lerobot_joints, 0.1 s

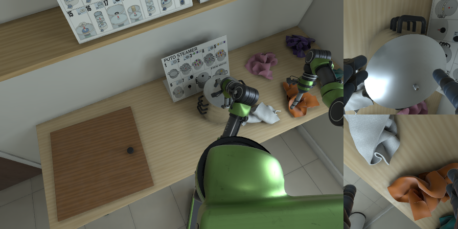R joints -4 58 21 3 -115 4, 696 -173 180, 7 1 -100, 100 0 7, 126, tips 0 -75 146, 12 74 147, -12 74 147. L joints -12 5 120 -37 -81 -143, 559 216 274, 23 14 -96, 79 55 27, 94, tips 0 56 146, 12 -56 147, -12 -55 147. Torso joints 733. Base. Camera 13 306 1131, 41 13 -90, 21 -98 -5
{"right_j1.pos": -4.0, "right_j2.pos": 58.3, "right_j3.pos": 21.2, "right_j4.pos": 2.9, "right_j5.pos": -115.2, "right_j6.pos": 4.3, "right_grip.pos": 100, "right_thumb_x.pos": 0.0, "right_thumb_y.pos": -74.9, "right_thumb_z.pos": 145.6, "right_index_x.pos": 11.5, "right_index_y.pos": 73.6, "right_index_z.pos": 146.7, "right_middle_x.pos": -11.5, "right_middle_y.pos": 73.6, "right_middle_z.pos": 146.7, "left_j1.pos": -11.6, "left_j2.pos": 5.3, "left_j3.pos": 119.8, "left_j4.pos": -36.7, "left_j5.pos": -81.0, "left_j6.pos": -142.9, "left_grip.pos": 75, "left_thumb_x.pos": 0.0, "left_thumb_y.pos": 55.8, "left_thumb_z.pos": 145.6, "left_index_x.pos": 11.5, "left_index_y.pos": -55.8, "left_index_z.pos": 147.1, "left_middle_x.pos": -11.5, "left_middle_y.pos": -55.4, "left_middle_z.pos": 146.8, "t1.pos": 733.0, "forward.pos": 0.0, "left.pos": 0.0, "turn_left.pos": 0.0}

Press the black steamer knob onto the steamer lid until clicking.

{"right_j1.pos": -4.0, "right_j2.pos": 58.4, "right_j3.pos": 20.9, "right_j4.pos": 2.9, "right_j5.pos": -115.0, "right_j6.pos": 4.2, "right_grip.pos": 100, "right_thumb_x.pos": 0.0, "right_thumb_y.pos": -74.8, "right_thumb_z.pos": 145.6, "right_index_x.pos": 11.5, "right_index_y.pos": 73.6, "right_index_z.pos": 146.8, "right_middle_x.pos": -11.5, "right_middle_y.pos": 73.6, "right_middle_z.pos": 146.8, "left_j1.pos": -4.2, "left_j2.pos": 0.6, "left_j3.pos": 125.5, "left_j4.pos": -35.5, "left_j5.pos": -83.3, "left_j6.pos": -142.5, "left_grip.pos": 58, "left_thumb_x.pos": 0.0, "left_thumb_y.pos": 43.8, "left_thumb_z.pos": 145.6, "left_index_x.pos": 11.5, "left_index_y.pos": -44.8, "left_index_z.pos": 147.1, "left_middle_x.pos": -11.5, "left_middle_y.pos": -43.4, "left_middle_z.pos": 146.8, "t1.pos": 733.0, "forward.pos": 0.1, "left.pos": -0.1, "turn_left.pos": 0.0}
